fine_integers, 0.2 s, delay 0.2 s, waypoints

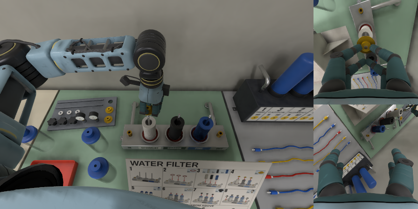R 375 -436 1254, 12 47 -88, 34 81 48, 112, tips 19 -66 131, 19 66 131, -19 66 131, -19 -66 131. L 380 85 1090, 0 0 -100, 100 -5 0, 15, tips 19 16 130, 19 -15 131, -19 -5 127, -19 7 127. Base. Head 13 56. Camera 123 14 1502, 55 13 -83, 22 -98 0
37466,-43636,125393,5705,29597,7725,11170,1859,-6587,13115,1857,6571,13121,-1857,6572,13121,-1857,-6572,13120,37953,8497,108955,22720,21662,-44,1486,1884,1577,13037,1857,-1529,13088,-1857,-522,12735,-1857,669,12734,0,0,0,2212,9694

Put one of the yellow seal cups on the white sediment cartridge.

37438,-43613,125399,5601,29660,7631,11170,1859,-6583,13116,1857,6567,13123,-1857,6567,13123,-1857,-6567,13123,37896,8518,108736,22720,21662,-42,69,1884,413,12640,1857,358,12290,-1857,257,12344,-1857,-105,12355,-18,-9,0,2226,9686
